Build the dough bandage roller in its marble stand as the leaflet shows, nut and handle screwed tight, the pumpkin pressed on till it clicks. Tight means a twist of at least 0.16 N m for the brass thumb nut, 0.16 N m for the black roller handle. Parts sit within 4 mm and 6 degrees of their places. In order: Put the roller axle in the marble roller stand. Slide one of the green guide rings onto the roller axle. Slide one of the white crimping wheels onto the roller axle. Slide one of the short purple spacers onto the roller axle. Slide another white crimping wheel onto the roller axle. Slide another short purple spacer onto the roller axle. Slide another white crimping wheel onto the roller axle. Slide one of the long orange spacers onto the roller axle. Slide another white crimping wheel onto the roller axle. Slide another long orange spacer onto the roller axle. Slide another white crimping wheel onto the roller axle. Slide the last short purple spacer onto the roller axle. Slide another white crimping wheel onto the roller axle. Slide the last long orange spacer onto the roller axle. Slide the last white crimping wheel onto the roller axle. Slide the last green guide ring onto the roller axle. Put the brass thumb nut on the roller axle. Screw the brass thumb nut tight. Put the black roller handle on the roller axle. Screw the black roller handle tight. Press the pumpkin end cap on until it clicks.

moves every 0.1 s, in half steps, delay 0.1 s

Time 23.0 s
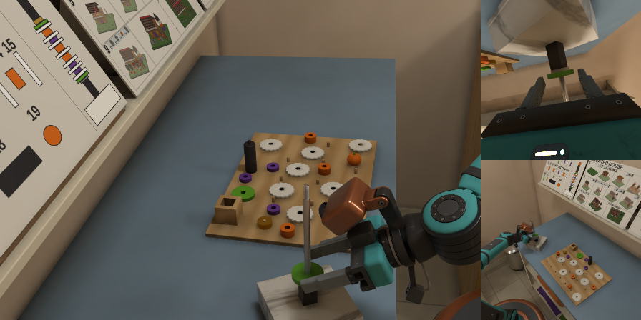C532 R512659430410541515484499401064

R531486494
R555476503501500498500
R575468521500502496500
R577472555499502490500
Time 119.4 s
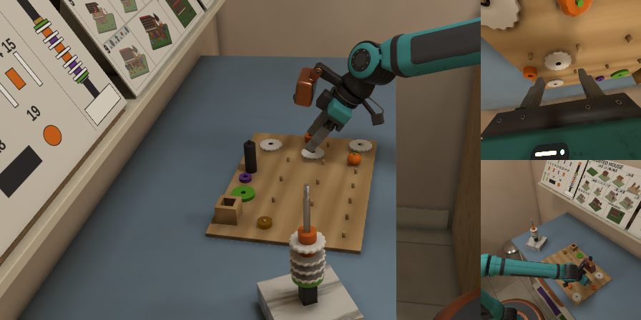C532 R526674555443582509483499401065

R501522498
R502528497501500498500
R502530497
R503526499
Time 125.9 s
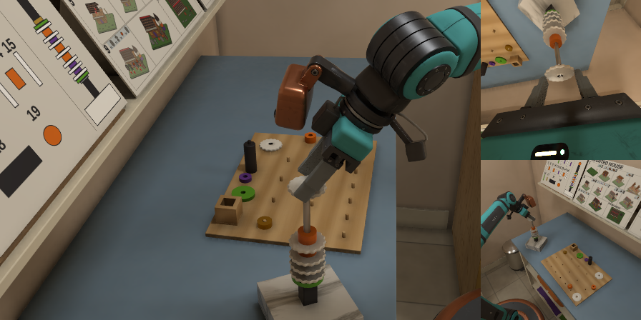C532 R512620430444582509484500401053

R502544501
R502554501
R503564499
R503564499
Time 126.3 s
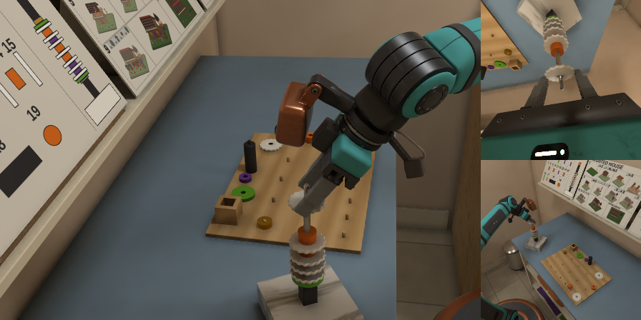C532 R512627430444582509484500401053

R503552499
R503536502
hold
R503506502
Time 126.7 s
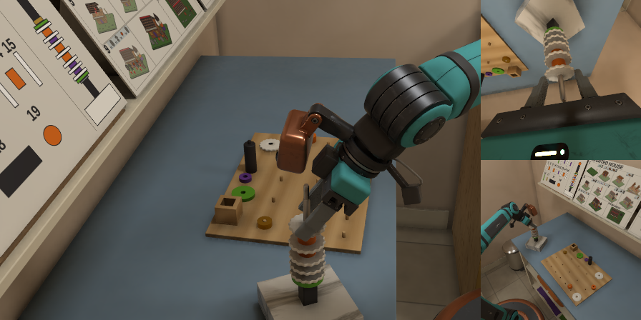C532 R512637430444582509484500401053

hold
hold
hold
R502498501502502501515
hold
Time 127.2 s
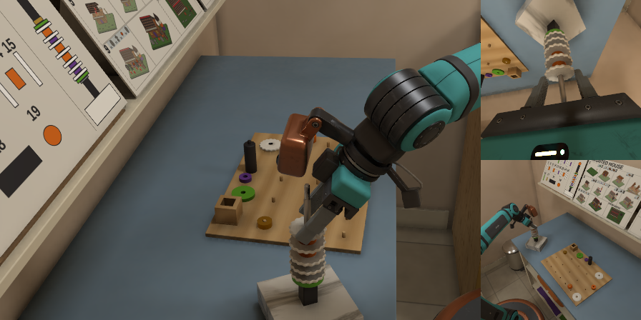C532 R512638430444582509484500401053

hold
R502498501500500500500
R510490499
R525478496
R551460499500502500500
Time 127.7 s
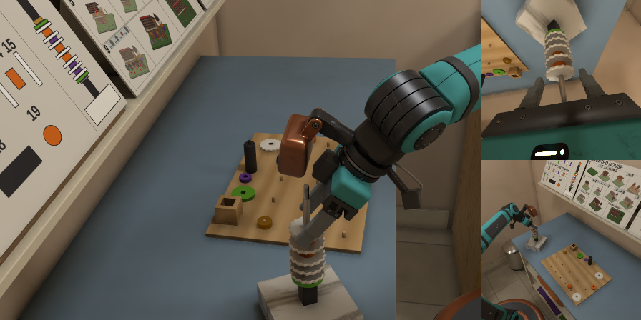C532 R512638430444582510483501401068

R575442510500508500500
R578446541499518502500
R562472583500530500500
R532506619500542500471
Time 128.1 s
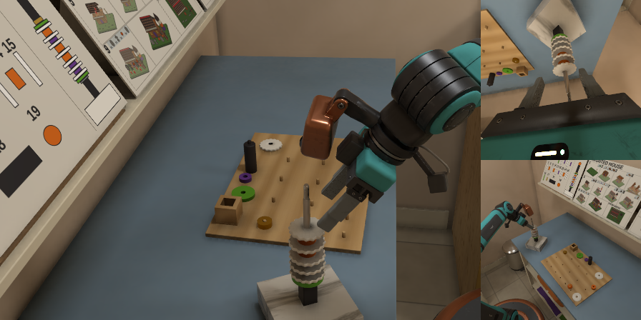C532 R522630431444582512479500402068

R508530637500546500500
R491542644500548500500
R482548643500548500500
R472550640501548498500
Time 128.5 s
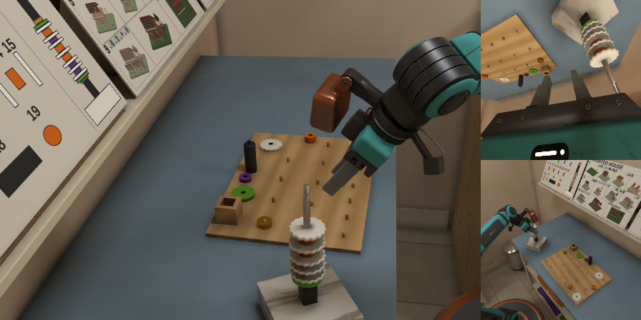C532 R525633452448582525457499410039

R467550637503548499500
R461550636503548499500
R457548634502550501500
R451548633502550501500
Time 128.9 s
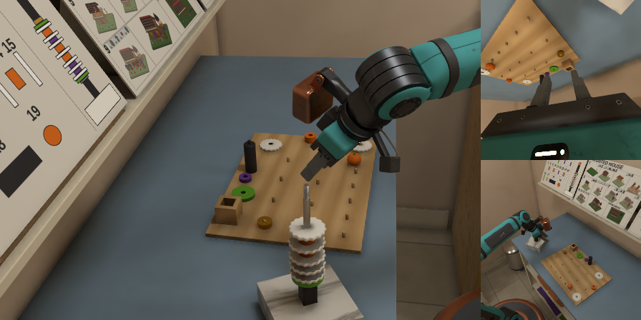C532 R519642475457582537434500425039

R446546630502548501500
R442546628503548499500
R437544625503548499500
R435546624503548499500
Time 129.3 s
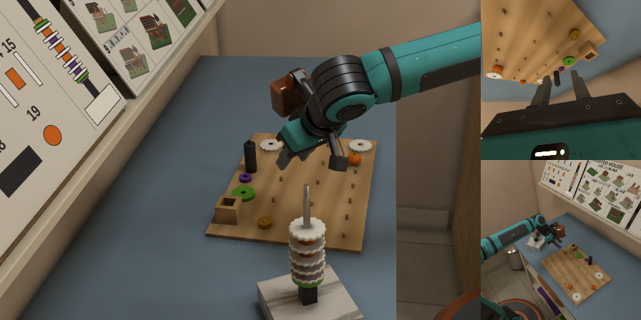C532 R511650496469582547416500446039

R432548622502548501500
R433550620502548501500
R435556617502548501500
R441562605503544499500
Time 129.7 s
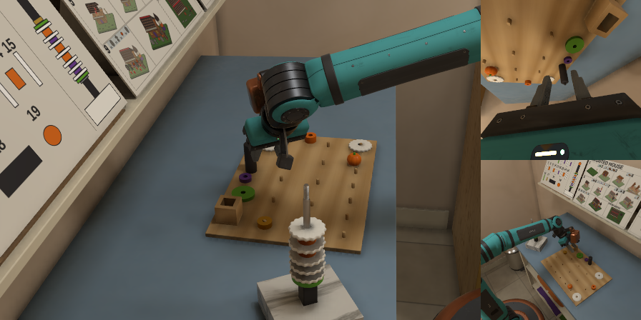C532 R499658516483582554404500471039

R450566589503540499500
R465564563502530501500
R480556537502522501500
R493542517
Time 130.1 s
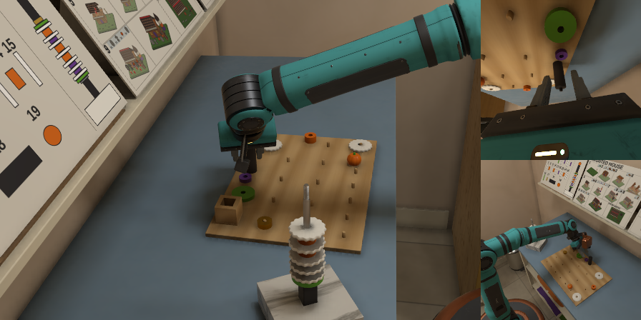C532 R490668532497582557400500494039

R500524504500506500500
hold
hold
hold
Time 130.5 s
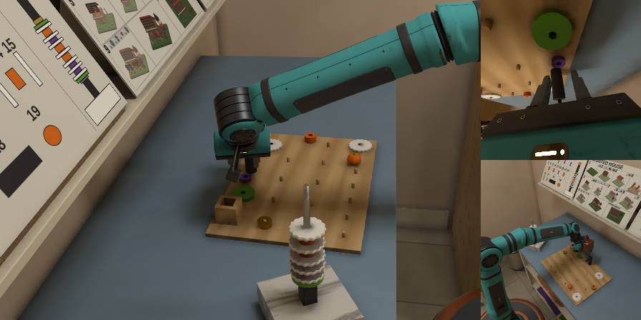C532 R489674534500582557400500499039

R502504501
R500512500
R500522500
R500528500
R502528501
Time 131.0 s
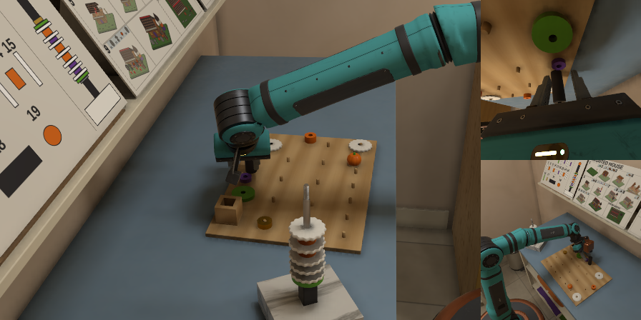C532 R489676534500582557400500499039

R503526499
R503516499
hold
hold
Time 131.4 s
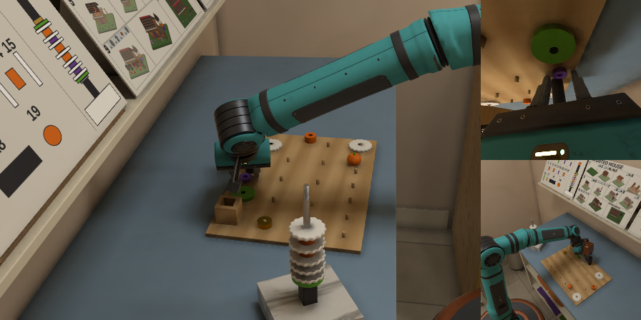C532 R489681534500582557400500499039

R502498501500500500461
hold
hold
hold
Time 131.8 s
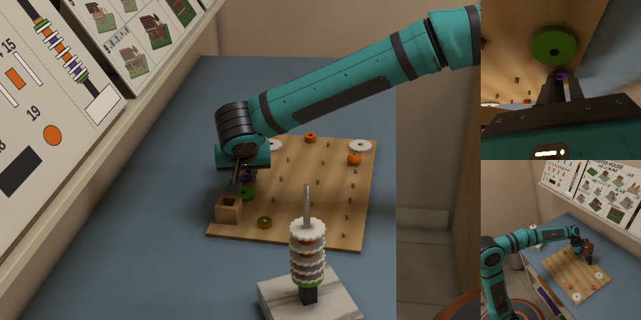C532 R489681534500582557400500499025

R501498498
hold
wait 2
R502476501
R502452497500498500500
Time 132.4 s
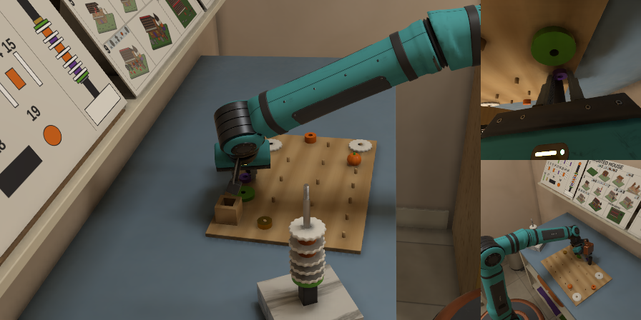C532 R489681534500582557400500499025

R506422476502490501500
R512408450502478501500
R518402423502466501500
R520404406500458500500
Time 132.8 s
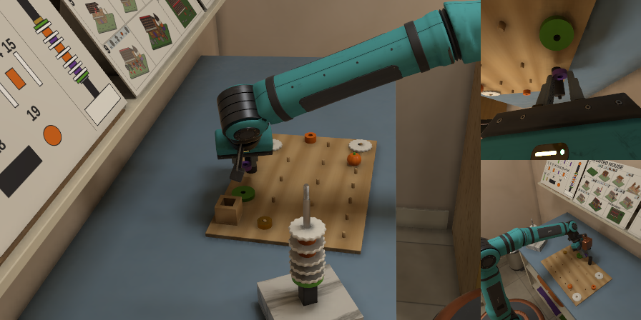C532 R490669529496582558400500492025

R521410397498454499500
R520416394497452501500
R521420393497452501500
R523420394499452502500
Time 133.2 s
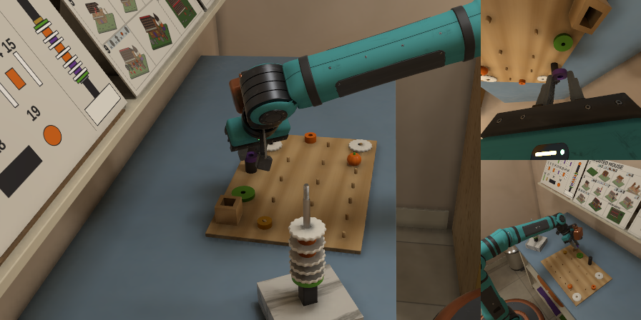C532 R493655512481582555406501467025

R524420392500452500500
R522420391500452500500
R523422389498452499500
R523424389497452501500
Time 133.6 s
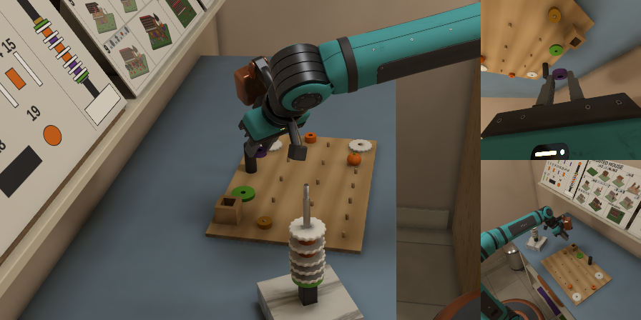C532 R497641494467581548418501442025

R523424389497452501500
R524424387497452501500
R525424386499452502500
R527426382498452499500
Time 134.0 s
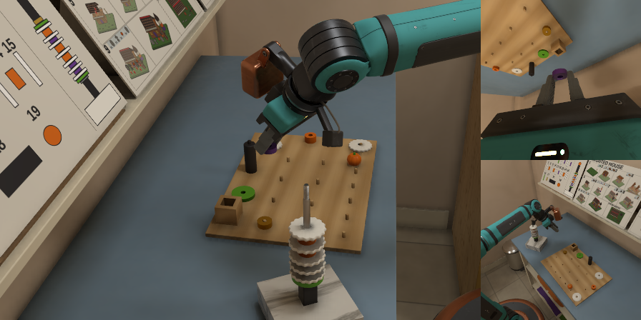C532 R501629476456582537437501422025

R529430379497452501500
R529436374498452499500
R529448370497454501500
R531458371500458500500
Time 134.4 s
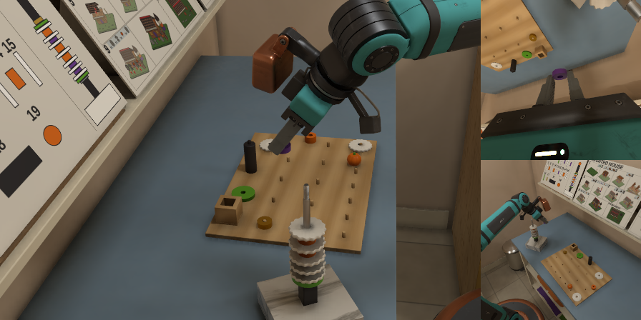C532 R506618456447582524460501408025

R528476380497466501500
R526490396498472499500
R521502418498480499500
R516506438498486499500
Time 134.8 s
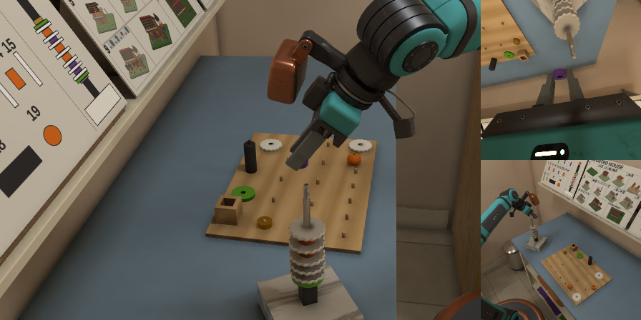C532 R510614436444582513479501402025

R510506462
hold
hold
hold
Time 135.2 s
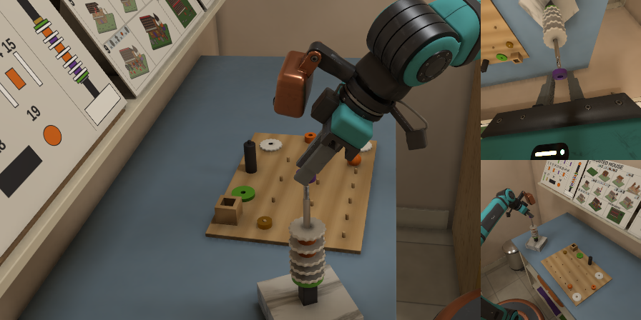C532 R512615430443582510483500401025

hold
R502502501
R502508501
R503516499
R504524500
R504528500
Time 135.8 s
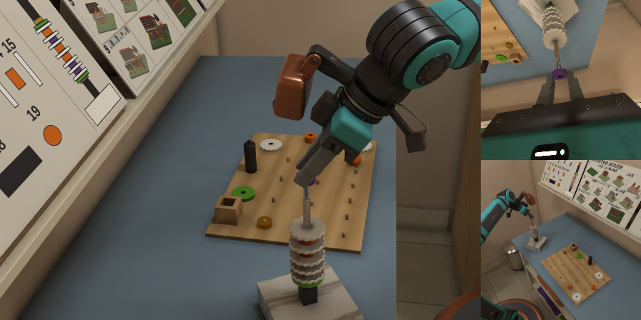C532 R512616430443582510483500401025

R503530502
R502530501
R502532501
R502540501
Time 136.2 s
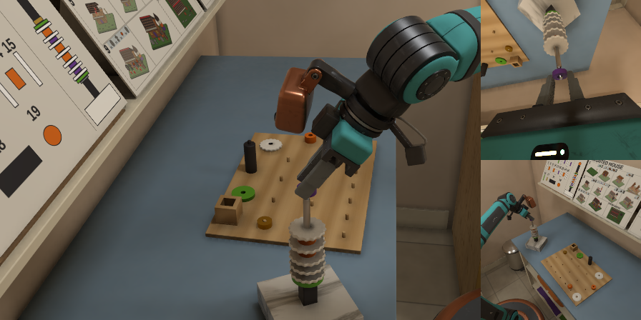C532 R512622430443582510483500401025

R502546501
R502554501
R503554499
R503544499
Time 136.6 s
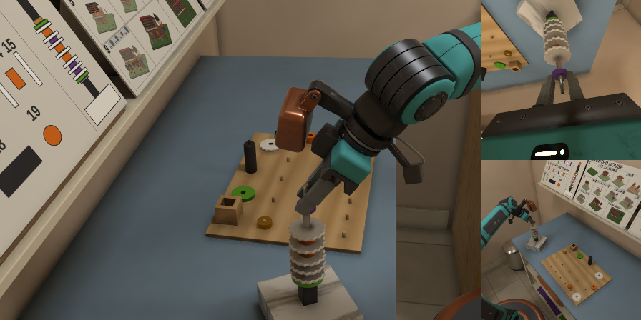C532 R512629430444582510483500401025

R503530499
R502516501
hold
hold
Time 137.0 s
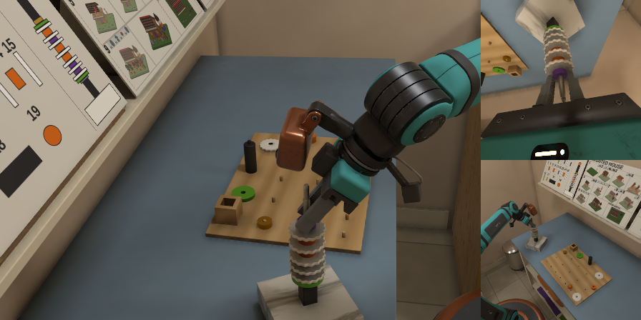C532 R512636430443582510483500401025

hold
R503498499500500500515
hold
hold
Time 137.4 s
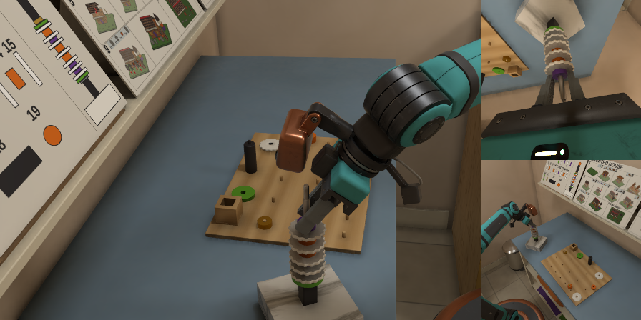C532 R512636430444582510483500401037

hold
R504494500
R514480499
R530462500
R549446518
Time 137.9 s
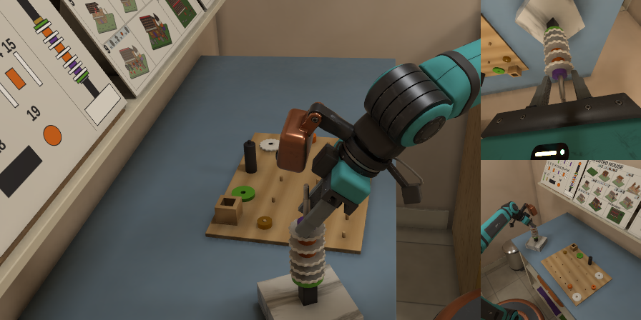C532 R512635430444582510483500401040

R563442542
R568462579
R562488606500500500525
R553514623
